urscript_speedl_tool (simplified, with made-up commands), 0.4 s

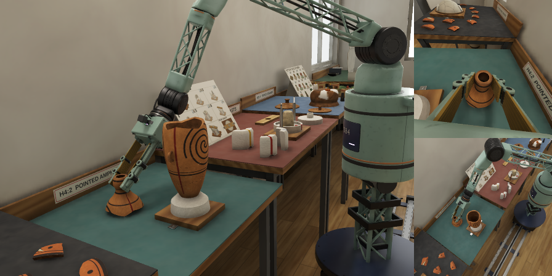R -299 418 1075, -49 67 -56, -74 2 67, 52. Base. Camera 1235, -1 26 97, 100 5 0

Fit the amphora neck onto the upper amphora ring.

speedl(in_tool([0.056, -0.006, -0.048, -0.09, -0.01, 0.07]), a=5)
rq_move(193)
set_base([0.000, 0.000, 0.000])
